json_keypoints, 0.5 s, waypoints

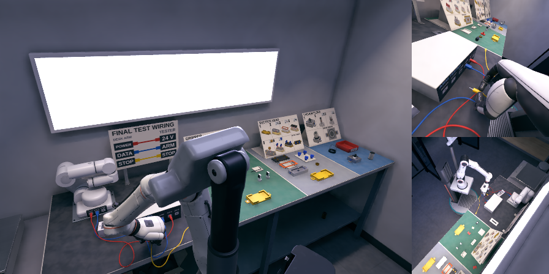R 474 -41 34, 23 -10 -97, -33 -94 1, 0, tips 25 53 154, 26 78 157, 9 64 89, -15 62 79, -32 59 72. Base. Camera -213 385 921, 59 -68 -42, -75 -66 2
{"arm": {"points": [445.7, -28.8, 149.7, 477.0, -31.2, 33.4, 470.3, -50.0, 33.7], "thumb": [24.6, 52.8, 154.4], "index": [26.0, 77.9, 157.0], "middle": [9.4, 64.0, 88.7], "ring": [-14.6, 61.7, 78.9], "little": [-31.5, 59.3, 72.0]}, "base": [0.0, 0.0, 0.000]}

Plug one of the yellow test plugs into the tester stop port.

{"arm": {"points": [457.9, -33.1, 150.0, 490.0, -35.2, 34.0, 482.8, -53.9, 34.1], "thumb": [26.4, 61.4, 149.8], "index": [27.0, 71.4, 153.5], "middle": [9.4, 64.0, 88.9], "ring": [-14.9, 61.7, 78.6], "little": [-30.8, 59.2, 72.4]}, "base": [0.0, -0.1, 0.000]}
